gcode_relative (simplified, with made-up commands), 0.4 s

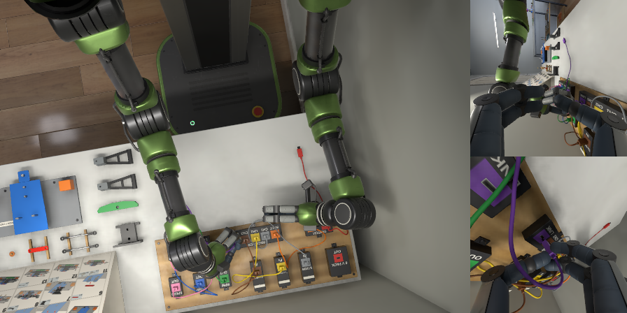R 596 -35 57, -17 59 -79, -84 33 43, 0, tips 0 -6 128, 12 11 132, -12 0 128. L 525 44 155, -15 -96 -25, 10 24 -97, 14, tips 0 16 130, 12 -15 130, -12 -15 130. Base. Camera 461 -22 1401, -7 2 -100, 18 98 0

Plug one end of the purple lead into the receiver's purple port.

T1 G91 G1 X0.1 Y2.9 Z-7.3 A-0.2 B0.1 C0.2 S0.0
T2 G91 G1 X0.0 Y0.0 Z0.0 A0.0 B0.0 C0.0 S14.3
